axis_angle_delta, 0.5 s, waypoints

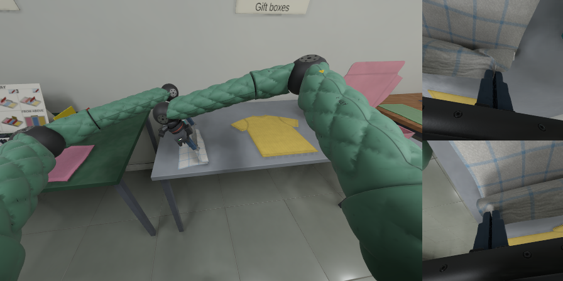R 662 37 103, 3 -47 -88, 100 8 -1, 2. L 881 52 103, 3 -46 -89, 100 8 0, 3. Base. Camera 151 -5 547, 78 -6 -63, -8 -100 0

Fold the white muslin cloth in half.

right position: -0.5 4.3 -4.2; rotation: -1.00 -0.07 0.02 10.8; gripper: 0.0
left position: -0.4 4.4 -4.3; rotation: -0.99 -0.11 0.03 11.5; gripper: 0.5
